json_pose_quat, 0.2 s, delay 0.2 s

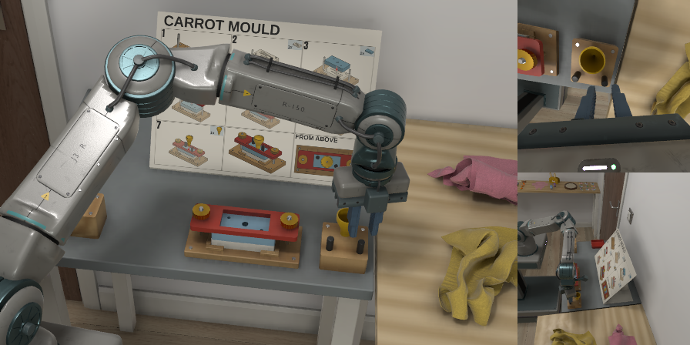R 413 -467 97, -1 -1 -100, 35 -94 1, 24. Base. Camera -459 -434 982, 73 12 -67, 19 -98 3
{"arm": {"position": [0.413, -0.467, 0.097], "rotation": [0.004, 0.985, 0.175, -0.006], "gripper": 0.024}, "base": [0.000, 0.000, 0.000]}

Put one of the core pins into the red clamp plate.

{"arm": {"position": [0.416, -0.468, 0.064], "rotation": [0.004, 0.985, 0.175, -0.007]}}
